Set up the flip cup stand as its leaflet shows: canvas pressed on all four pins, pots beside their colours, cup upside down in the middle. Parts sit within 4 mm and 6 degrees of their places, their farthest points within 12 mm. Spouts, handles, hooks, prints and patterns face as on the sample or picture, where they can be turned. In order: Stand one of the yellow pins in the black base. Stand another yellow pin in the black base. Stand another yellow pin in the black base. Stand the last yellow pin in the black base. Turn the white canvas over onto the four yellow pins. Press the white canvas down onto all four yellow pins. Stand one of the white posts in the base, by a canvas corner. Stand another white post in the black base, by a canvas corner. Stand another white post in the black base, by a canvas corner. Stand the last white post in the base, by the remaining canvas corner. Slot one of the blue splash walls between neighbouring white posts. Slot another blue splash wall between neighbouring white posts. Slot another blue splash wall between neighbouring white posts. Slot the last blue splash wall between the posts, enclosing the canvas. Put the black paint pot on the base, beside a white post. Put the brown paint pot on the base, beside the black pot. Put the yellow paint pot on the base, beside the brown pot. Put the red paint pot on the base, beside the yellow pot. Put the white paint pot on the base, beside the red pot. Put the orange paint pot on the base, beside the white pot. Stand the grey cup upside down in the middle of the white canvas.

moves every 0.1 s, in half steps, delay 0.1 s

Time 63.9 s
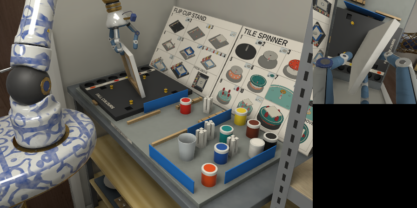C530 R465611555521597486408514462067t500458647i536521646m464520646e425527490

R493502496505500489500t500512500i490494500m510494500
R492502498502500490500t500512500i490494500m510494500
R494500499502500490500t500512500i490494500m510494500
R494500499504500491500t500512500i489494500m510494500
R495500497504500493500t500510500i489494500m510494500
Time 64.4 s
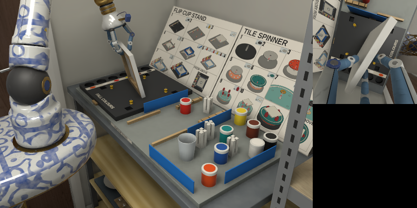C530 R464612554530595490410525463032t500477647i522512647m479512646e421524488

R497500497501500494500t500504498i494497497m505497497
Rt500512493i484490490m516491490
R499500498t500520487i475485481m525485481
R499500498t500521487i476485482m525485482
Rt500522487i478485484m522484484
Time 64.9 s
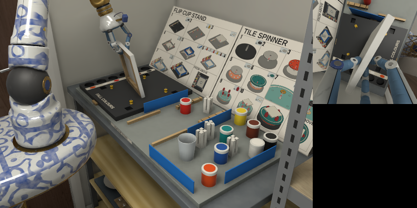C530 R463612554534594491412529463017t500483646i513509644m487510644e419524487

R498500500t500522488i487486490m518484487
Ri490485491m516483487
Rt500522488
hold
Rt500523487i491484491m516482487
R500496500
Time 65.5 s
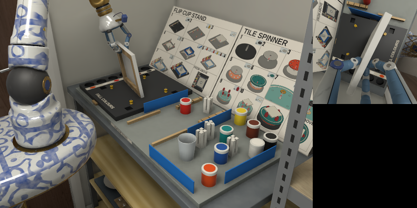C530 R462612553534594491412529463010t500483645i505508642m491509643e419523487

R499478498500500498500
R497464497504498493500t500522487i492484491m515482486
R490468491508496481500
R483480486513494472500i493484492
R479492485514494468500
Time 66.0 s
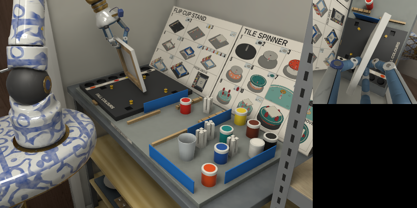C530 R461606552543590496415539463010t500483645i505508642m491508643e417521482

R479500485514494468500t500523487i494484493m514482487
R481506485516492467500
R483510484516492467500i495484493m514481487
R486514482514494466500
R489518485516496467500i497483493m513481487
